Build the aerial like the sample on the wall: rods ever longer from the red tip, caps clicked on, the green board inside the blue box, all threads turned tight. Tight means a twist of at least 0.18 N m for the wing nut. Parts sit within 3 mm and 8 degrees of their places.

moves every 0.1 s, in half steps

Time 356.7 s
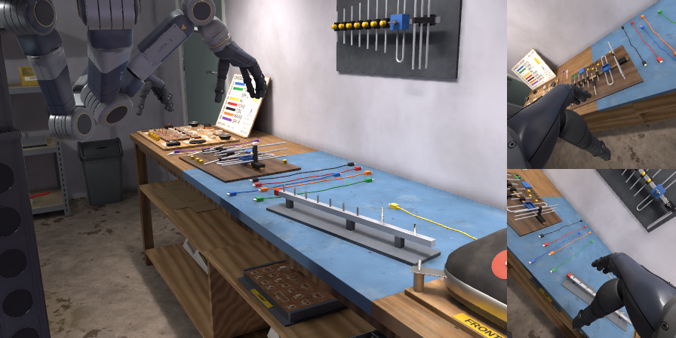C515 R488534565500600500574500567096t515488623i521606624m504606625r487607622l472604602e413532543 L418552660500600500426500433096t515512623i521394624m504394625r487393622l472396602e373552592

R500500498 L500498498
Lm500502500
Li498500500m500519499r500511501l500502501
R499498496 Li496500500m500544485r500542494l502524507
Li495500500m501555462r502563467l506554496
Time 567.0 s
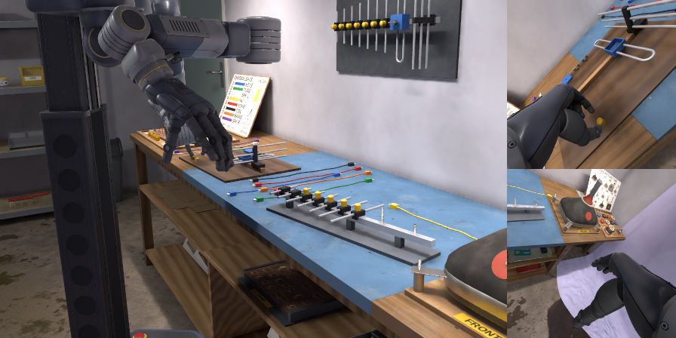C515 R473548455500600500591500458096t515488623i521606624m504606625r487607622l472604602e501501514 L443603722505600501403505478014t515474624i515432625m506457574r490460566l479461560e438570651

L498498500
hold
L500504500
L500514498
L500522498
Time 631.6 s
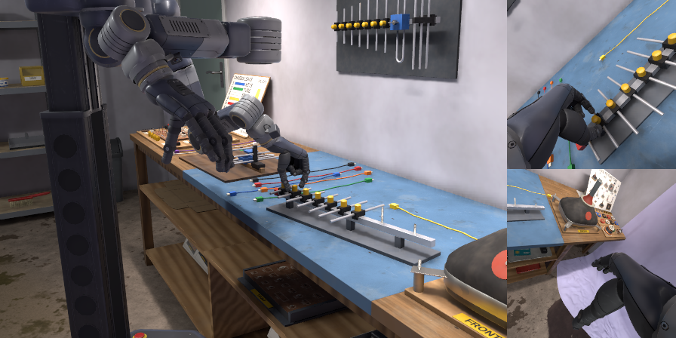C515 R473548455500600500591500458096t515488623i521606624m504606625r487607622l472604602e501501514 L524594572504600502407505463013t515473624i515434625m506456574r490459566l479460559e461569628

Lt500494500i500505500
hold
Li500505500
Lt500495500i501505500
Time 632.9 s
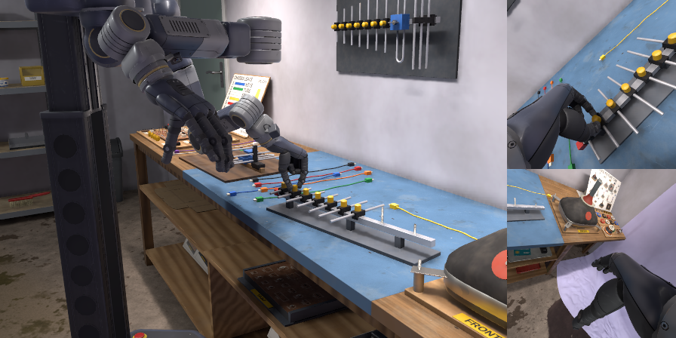C515 R473548455500600500591500458096t515488623i521606624m504606625r487607622l472604602e501501514 L523594572504600502407504463003t515466624i517441625m506456569r491459562l479460556e462569628

hold
Lm500500497r499500497l500500498
hold
Lt502489497l500500498
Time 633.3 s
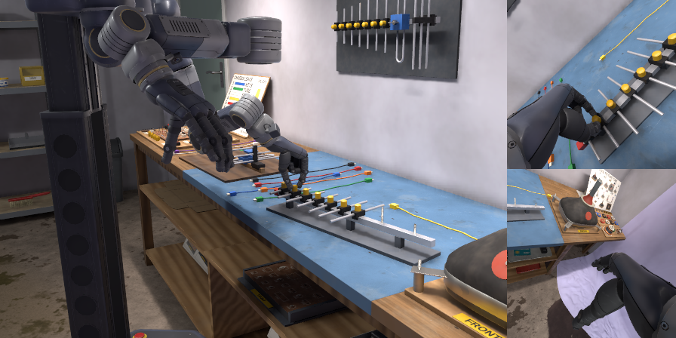C515 R473548455500600500591500458096t515488623i521606624m504606625r487607622l472604602e501501514 L523594572504600502407504463003t515466624i517441625m506456566r490460559l479460553e462569628

Lt501495499i500505499l501500500
Lt500501500i500499500m500500501r501500501l500500501
Lt500501500i500498500
L498496502t500502500i500497500
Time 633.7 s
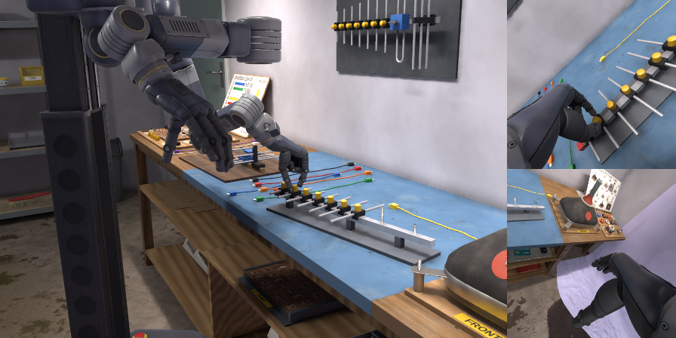C515 R473548455500600500591500458096t515488623i521606624m504606625r487607622l472604602e501501514 L524593572505600502407505463005t515469625i517440625m506456567r491460559l478460554e462569627

Lt501503500i500496500m500500501
Lt500504500i499495500m500500502r500500502l500500502
Li499496500m500500502r499500503l501501504
Lm500499503r499500504
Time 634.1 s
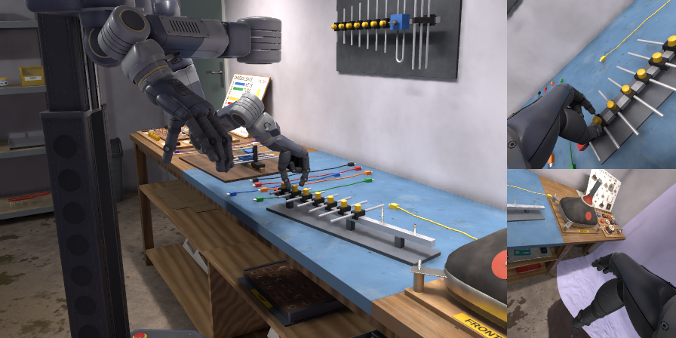C515 R473548455500600500591500458096t515488623i521606624m504606625r487607622l472604602e501501514 L524593572504600502407505463012t515472625i516435625m506456569r490460562l479461557e462569627

Lm500500502r499500504
Li499499500m500500502r500500502l500500502
L496488503m500500502r500500502
L495472505m500500502
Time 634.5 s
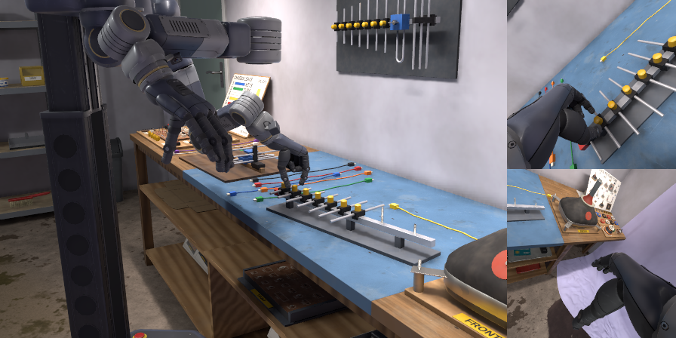C515 R473548455500600500591500458096t515488623i521606624m504606625r487607622l472604602e501501514 L523591572504600502407505463013t515473625i515433626m506456571r490460565l479461559e462569627

L485470521m500500502
L470486541m500500502r500500501
L465504546
L475514532m500501501
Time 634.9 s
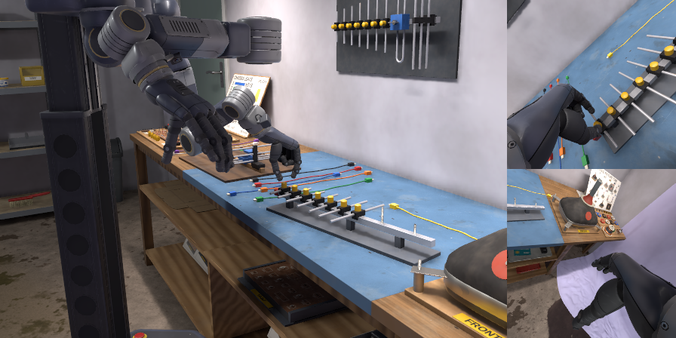C515 R473548455500600500591500458096t515488623i521606624m504606625r487607622l472604602e501501514 L518590580504600501407504463013t515473625i515433626m506456573r490460566l479461559e454571630

L487522518m500501501
L495526507
L498520502
L498508500
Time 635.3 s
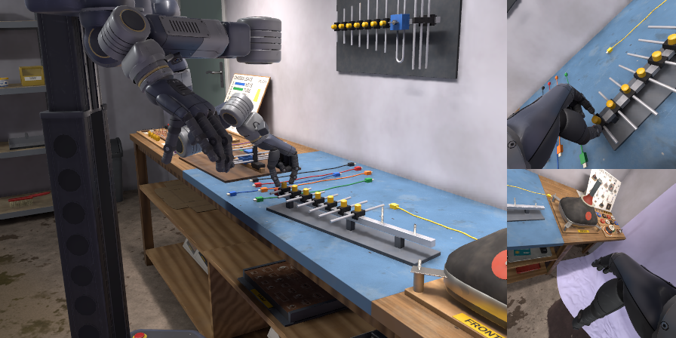C515 R473548455500600500591501458096t515488623i521606624m504606625r487607622l472604602e501501514 L517594581504600502407505463012t515473625i515433626m506457574r490460566l479461559e448573631

hold
hold
Lt500498500i500502500
Lt500494500i500506500
L498500502
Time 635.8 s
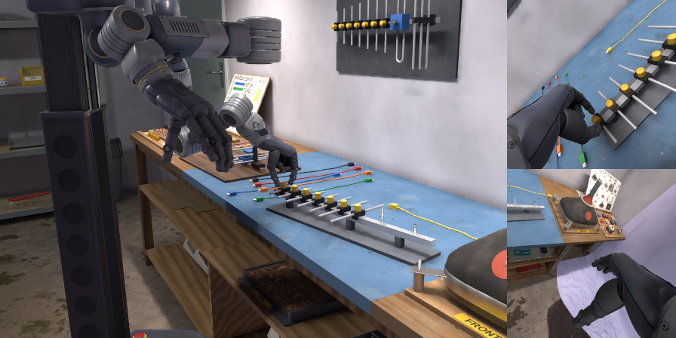C515 R473548455500600500591500458096t515488623i521606624m504606625r487607622l472604602e501501514 L517594581504600502407505463009t515471625i515435626m506457574r490460566l479461559e448573631

Lt500494500i501506500
Li501506500
Lt500499500i501506500
Lt500495499i500503499
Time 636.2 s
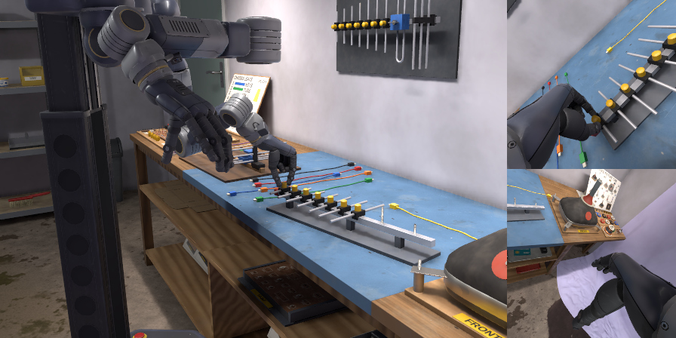C515 R473548455500600500591500458096t515488623i521606624m504606625r487607622l472604602e501501514 L517594581504600502407505463004t515468625i516441626m506457574r490460566l479461559e448573631

Lt501491497i501507497m500500498r500500498l500500499
Lt501486495i501511495m500500497r500500497l501500497
L498496502t501486495i502511496m500500497
L500492502t501487496m500500497r500500497l501499497
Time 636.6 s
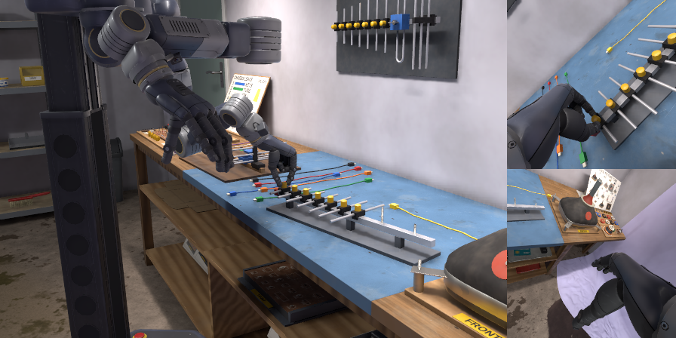C515 R473548455500600500591500458096t515488623i521606624m504606625r487607622l472604602e501501514 L517594581504600502407504463002t515466624i516441625m507457572r490460563l479461557e448573631

L500492502m500500497r500500497
Lm500500497l500500498
Lm500500497r500500497l500500498
hold
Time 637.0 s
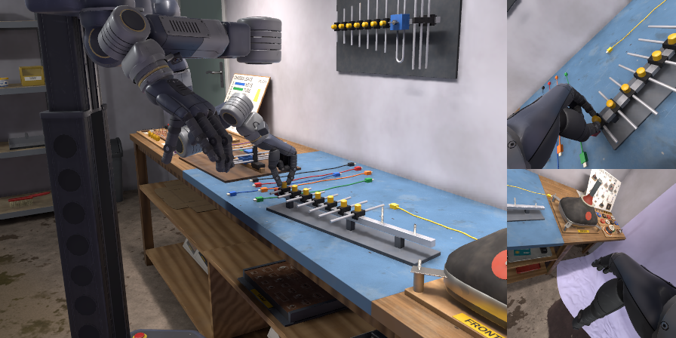C515 R473548455500600500591500458096t515488623i521606624m504606625r487607622l472604602e501501514 L517594581504600502407504463002t515467625i516442625m507456568r490460560l479460554e448573631

Lm500500498l500500498
Lt501494498i501505498m500500499l500500499
Lt500501500i500499500m500500501r500500501l500500501
Lt500502500i500498500
Lt500502500i499497500
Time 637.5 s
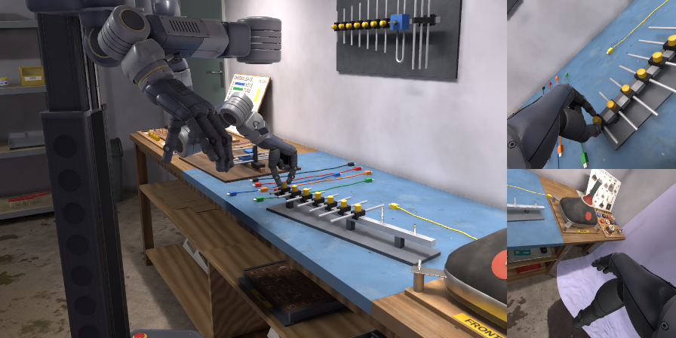C515 R473548455500600500591500458096t515488623i521606624m504606625r487607622l472604602e501501514 L517593581505600502407505463005t515469625i516441625m507456568r490460560l478460554e448573631

Lt500503500i499496500
L498500500t500504500i499494500m500500502r500500502l500500502
Lm500501503
Lm500501504r500500502
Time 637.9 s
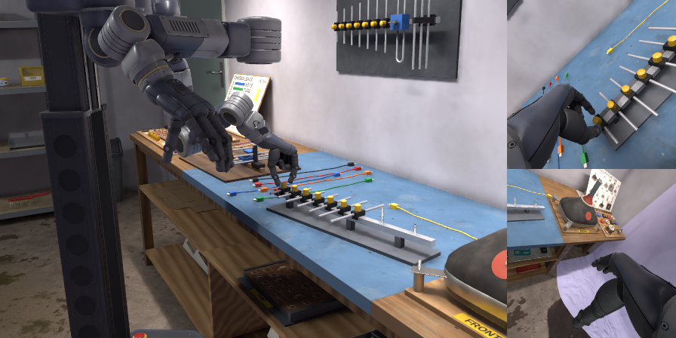C515 R473548455500600500591500458096t515488623i521606624m504606625r487607622l472604602e501501514 L517593581504600502407505463012t515473625i515435625m507457570r490460562l478460556e449573631

Lr500500502l500500502
Lm500500502r500500502
L498486502m499499502r500500502
L498468502r500500502l500500502
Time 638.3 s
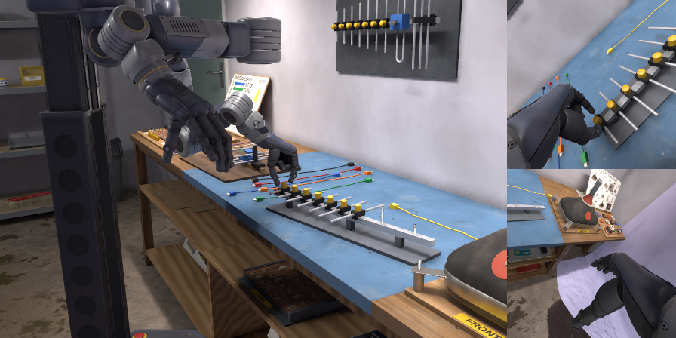C515 R473548455500600500591500458096t515488623i521606624m504606625r487607622l472604602e501501514 L517592581504600502407505463013t515473625i515434625m507457573r490460564l478460557e449573631

L498468500t500499500
Lm500500501r500500502l501501502
hold
hold
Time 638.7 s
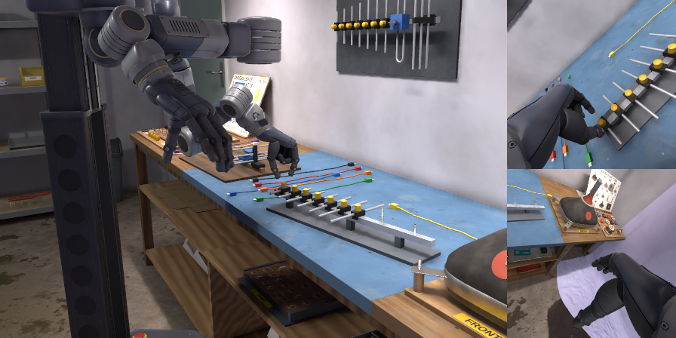C515 R473548455500600500591500458096t515488623i521606624m504606625r487607622l472604602e501501514 L517588581504600502407505463012t515472625i515434625m506457574r490460566l479461560e452572630

hold
hold
hold
L498500502
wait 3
Lt500502500i500497501m500500501
Lt500511501i500487502m499499513
Lt500525502i504474502m498483537
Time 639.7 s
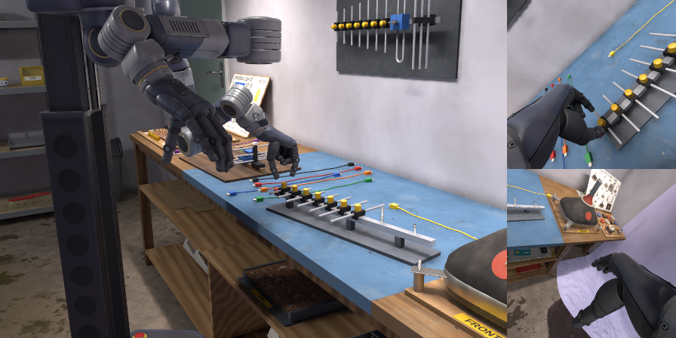C515 R473548455500600500591500458096t515488623i521606624m504606625r487607622l472604602e501501514 L517588581504600502407505463022t515479626i515425627m506457582r490460566l479461560e452572630

Lt500533499i504471499m498453547
Lt501529496i507475496m499441535
Li506485496m502458513
Li504493498m502477501
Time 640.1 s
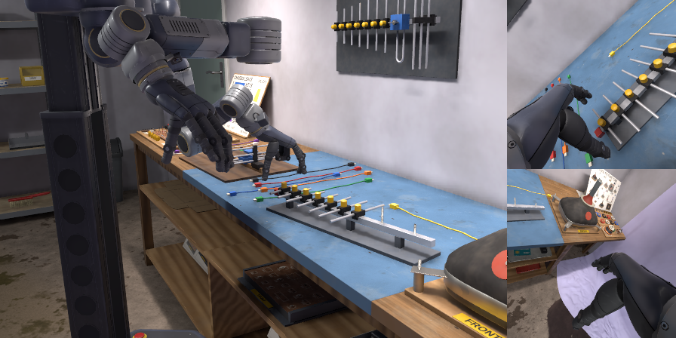C515 R473548455500600500591500458096t515488623i521606624m504606625r487607622l472604602e501501514 L517588581504600502407505463096t515511623i523395624m505400625r490460566l479461560e452572630

hold
hold
hold
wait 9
L498470502t499496501i500503501m500502500
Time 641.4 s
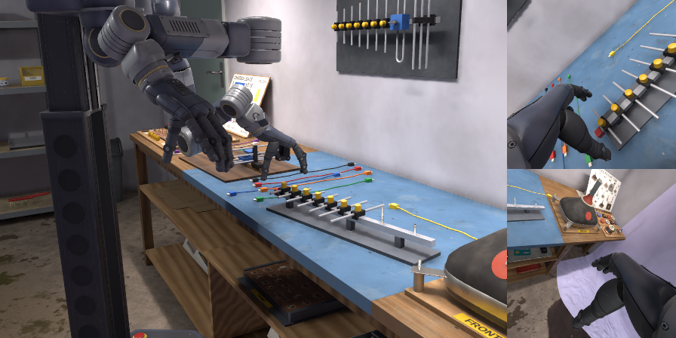C515 R473548455500600500591500458096t515488623i521606624m504606625r487607622l472604602e501501514 L517588581504600502407505463096t516513623i524394624m506394625r490460566l479461560e452572630

L497440505t499483502i500515501m500510500e546488499
L498420512500504500500t500482502i500516501m500512500e553484500
L496414527500508500500t500486501i500512500m500512500e545486503
L492424552498516500500t500495500i500505500m500512500e513496516
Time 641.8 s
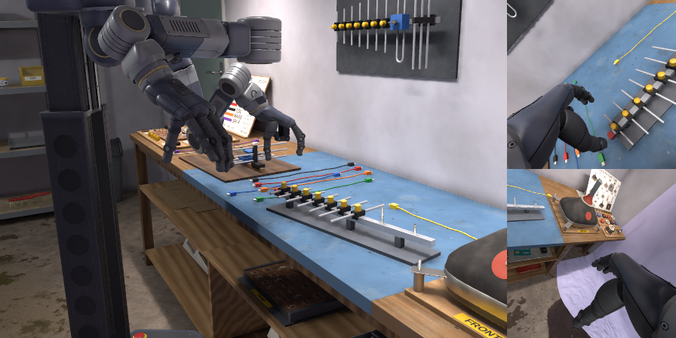C515 R473548454500600500591500458096t515488623i521606624m504606625r487607622l472604602e501501514 L517573583505600501406505466072t515495625i524410625m506405625r490460566l479461560e461569630

L490440577496524501500t500495500i500506500m500511500
L487466595496532501500m501505500
L487488607496536501500t500498500i500501500m501500500
L488498611496536501500t500494500i500502500m500502500r500499498l500500499
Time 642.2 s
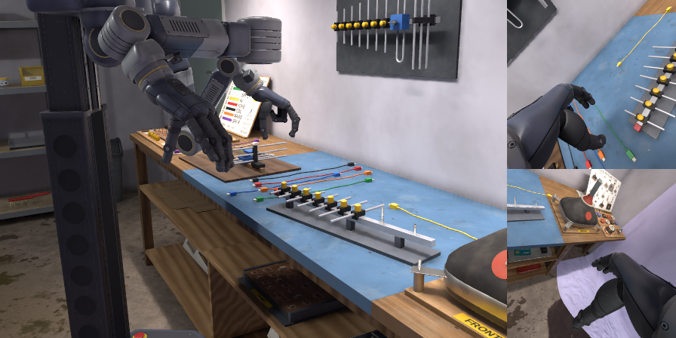C515 R473548455500600500591500458096t515488623i521606624m504606625r487607622l472604602e501501514 L515565603504600497401503488061t515491625i524416625m507414625r490460566l479461560e447572635

L488498611496538499500t500500499i500501500m500501500r500499500
L486500612498538498500t500496500i500504500m500504500r500500499
L483500610498538500500t500502500i501500500m500501500r500500501
L481500608496538503500i500499500
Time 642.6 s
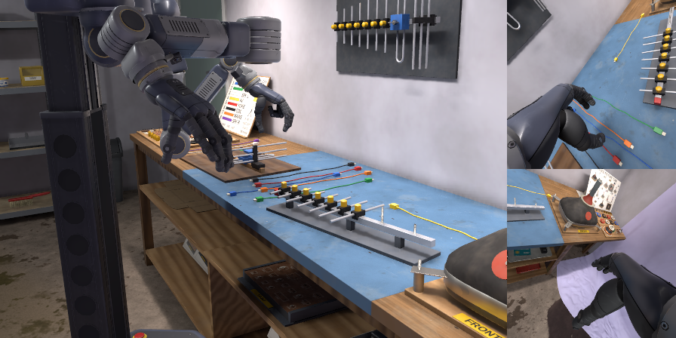C515 R473548455500600500591500458096t515488623i521606624m504606625r487607622l472604602e501501514 L512565627502600493401503516056t515488624i524418625m506417625r490460566l479461559e437574631

L479500609496538501500m500499500l500500501
L477500609496538501500
L474498605496538503500e528484574
L473496597496538503500e505476594
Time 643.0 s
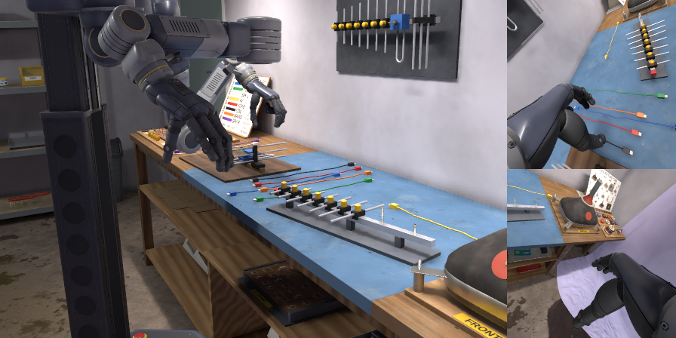C515 R473548455500600500591500458096t515488623i521606624m504606625r487607622l472604602e501501514 L507565650499599490410503543059t515490625i524416625m506416625r490460566l479461560e443572643

L472498592498536502500e478468605
L469500594499534504500e461458610
L465500599497534505500e457446610
L463502599497536505500e456436602
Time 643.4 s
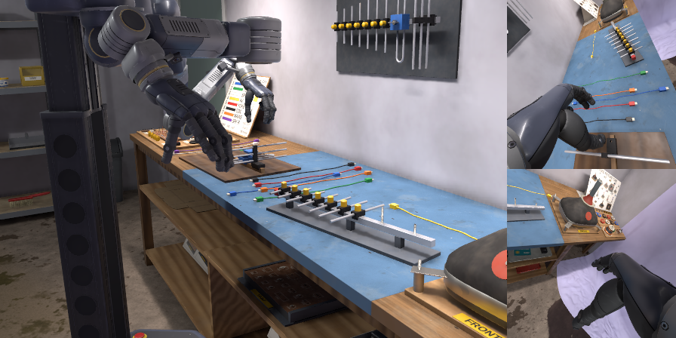C515 R473548455500600500591500458096t515488623i521606624m504606625r487607622l472604602e501501514 L500564671493599489424502565059t515490625i524416625m506416625r490460566l479461560e436563666

L465506597496536503500e460430592
L466514591498534502500e469430574
L469524584498532502500e479436560
L475540569500526502500e492456540
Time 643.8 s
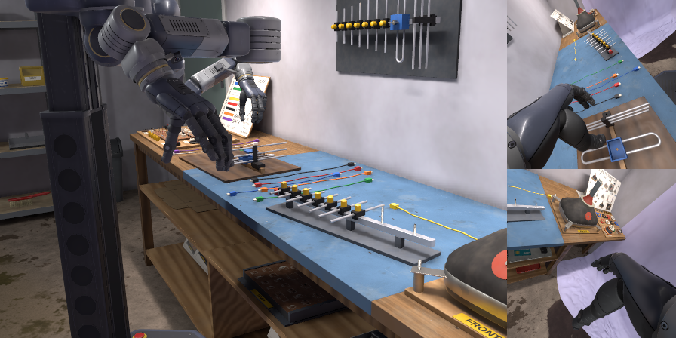C515 R473548455500600500591500458096t515488623i521606624m504606625r487607622l472604602e501501514 L493568691488599489444503583059t515490625i524416625m506416625r490460566l479461560e429548683

L480554552500520502500e503478518
L487562531500512502500e507496503
L494564513502506500500
L498566500502502500500
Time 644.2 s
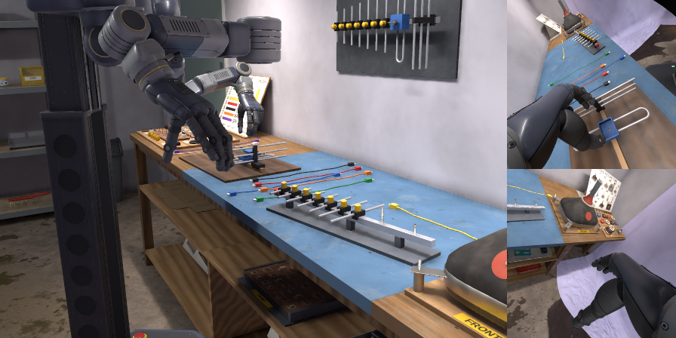C515 R473548455500600500591500458096t515488623i521606624m504606625r487607622l472604602e501501514 L490581699486598490453502588059t515490625i524416625m506416625r490460566l479461560e430546684

L500564498
L498562498
L498558498
L498538498
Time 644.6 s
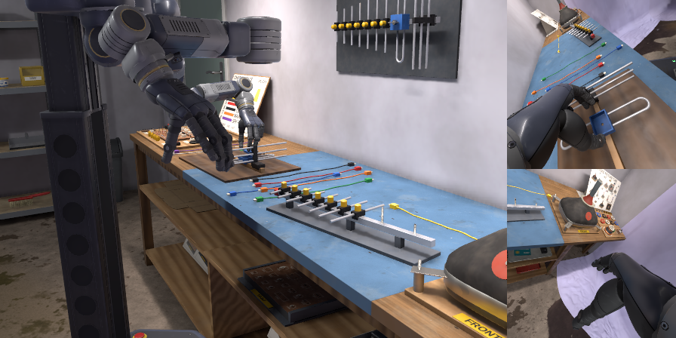C515 R473548455500600500591500458096t515488623i521606624m504606625r487607622l472604602e501501514 L490595699486598490453502588059t515490625i524416625m506416625r490460566l479461560e431550681

L498514500
hold
hold
hold
hold
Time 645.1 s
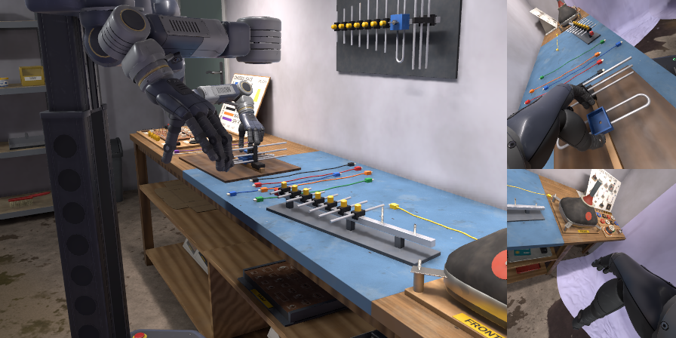C515 R473548455500600500591500458096t515488623i521606624m504606625r487607622l472604602e501501514 L490597699486598490453502588059t515490625i524416625m506416625r490460566l479461560e431550681

L499498496
hold
L497498496
hold
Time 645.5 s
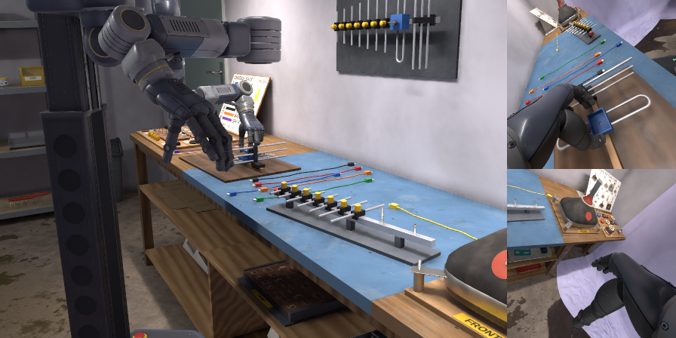C515 R473548455500600500591500458096t515488623i521606624m504606625r487607622l472604602e501501514 L490597699486598490453502588059t515490625i524416625m506416625r490460566l479461560e431550681

hold
L498508500
L498518500
L498522498
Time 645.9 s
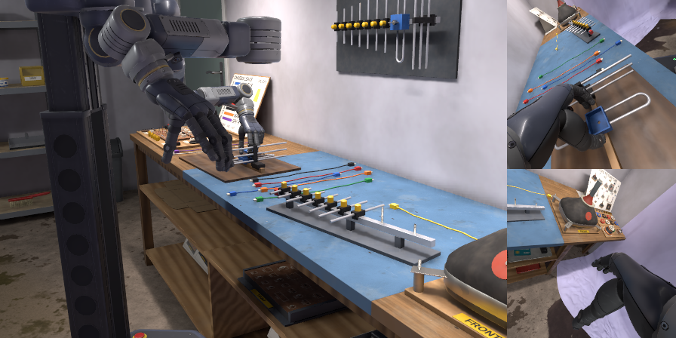C515 R473548455500600500591500458096t515488623i521606624m504606625r487607622l472604602e501501514 L490600699486598490452502588059t515490625i524416625m506416625r490460566l479461560e431551680

L498520498
L498512498
hold
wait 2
Lt500495500i500505500m500505500
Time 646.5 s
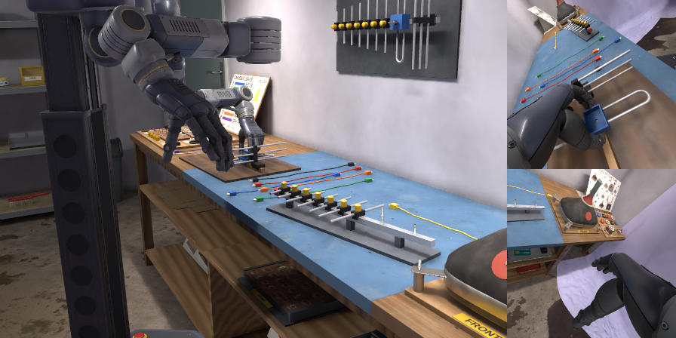C515 R473548455500600500591500458096t515488623i521606624m504606625r487607622l472604602e501501514 L490602699486598490453502588059t515490625i524416625m506416625r490460566l479461560e431551680

hold
Lt500495500i500505500m500505500
Lt500496500i500505500m500505500
Lt500496500i500505500m500505500
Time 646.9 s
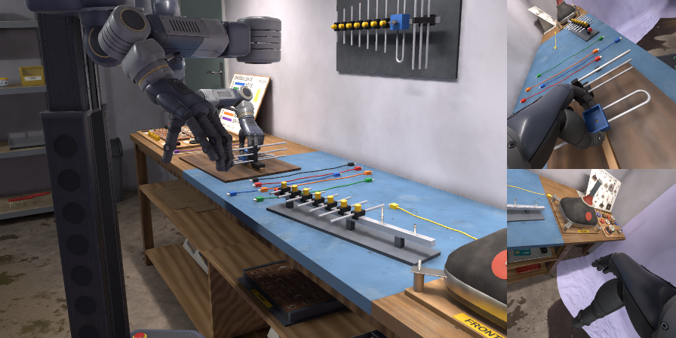C515 R473548455500600500591500458096t515488623i521606624m504606625r487607622l472604602e501501514 L490602699486598490453502588048t515485625i524422625m506422625r490460566l479461560e431551680

Lt500501500i500501500m500501500
Lt500494499i500502500m500502499r500500499l500500499
Lt501486498i500504499m500504498r500500497l500500497
Lt501481497i499507499m500507498l501500497
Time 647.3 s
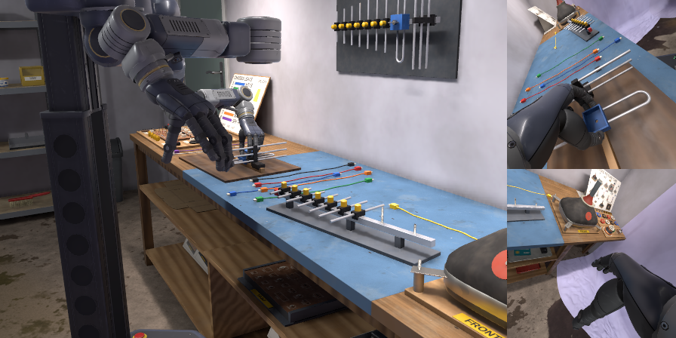C515 R473548455500600500591500458096t515488623i521606624m504606625r487607622l472604602e501501514 L490602699486598490453502588046t515484624i524423625m507423625r490460564l479461558e431551680

Lt501483497i499508499m500508498r500500497
L498492500t501483497i499510499m499510498r500500497l501499497e497494507
L498478500e495490509
L498466498r500500497l500500498
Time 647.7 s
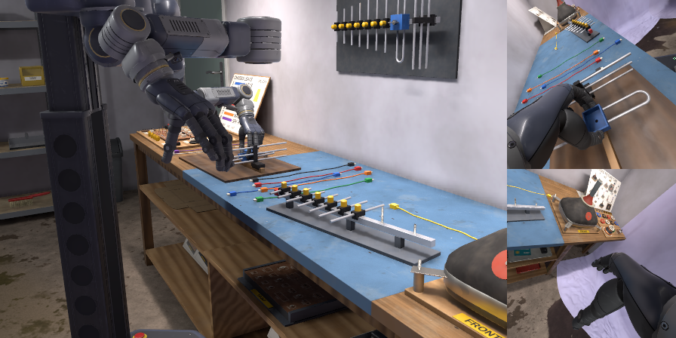C515 R473548455500600500591500458096t515488623i521606624m504606625r487607622l472604602e501501514 L490599699486598490453502588045t515484624i523424625m506424625r491460561l479460555e430550680

L498462498m500509498r499500497l500500498
L498472498
L498486498t501482497r500499497l500499498
hold
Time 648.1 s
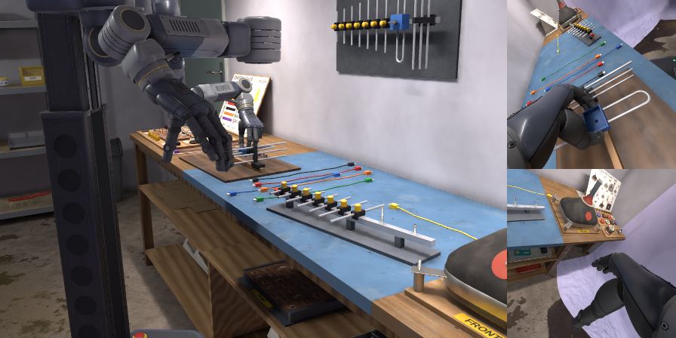C515 R473548455500600500591500458096t515488623i521606624m504606625r487607622l472604602e501501514 L490594699486599490453502588045t515484624i524424625m506424625r490459558l479460553e430550681

hold
Lr499499499l500499499
L500488500
L500470500
L498450498r500499499
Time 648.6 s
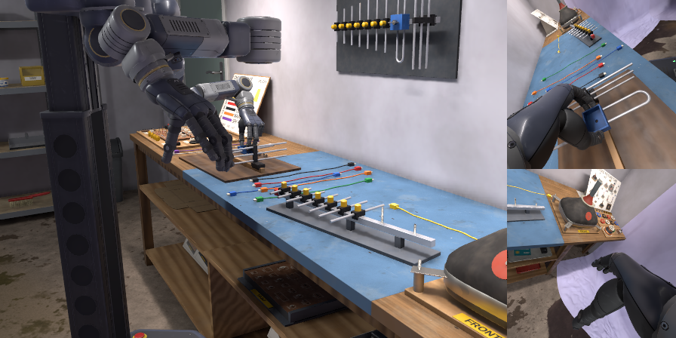C515 R473548455500600500591500458096t515488623i521606624m504606625r487607622l472604602e501501514 L490592699486598490453502588045t515484624i524424625m506424625r490458557l478459551e430549682

L498434498
L498434498
L498446498
L498464498e498486512
